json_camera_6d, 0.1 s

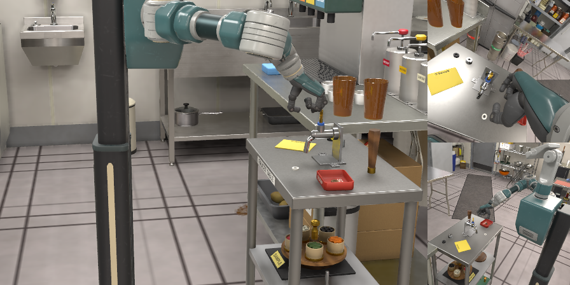R 257 -80 1935, -8 89 45, 99 1 16, 17, tips 17 25 106, 17 69 107, 6 43 74, -10 41 64, -22 40 58. Base. Camera 652, 1 -96 -30
{"arm": {"position": [0.257, -0.080, 1.935], "rotation": [-0.136, -0.458, 0.879, 0.988, 0.009, 0.157], "gripper": 0.017, "thumb": [0.017, 0.025, 0.106], "index": [0.017, 0.069, 0.107], "middle": [0.006, 0.043, 0.074], "ring": [-0.010, 0.041, 0.064], "little": [-0.022, 0.040, 0.058]}, "base": [0.000, 0.000, 0.000]}

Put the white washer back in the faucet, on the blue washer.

{"arm": {"position": [0.236, -0.034, 1.930], "rotation": [0.244, -0.441, 0.864, 0.970, 0.105, -0.220], "gripper": 0.017, "thumb": [0.017, 0.024, 0.106], "index": [0.018, 0.070, 0.108], "middle": [0.006, 0.043, 0.074], "ring": [-0.010, 0.041, 0.066], "little": [-0.022, 0.040, 0.058]}, "base": [0.000, 0.000, 0.000]}
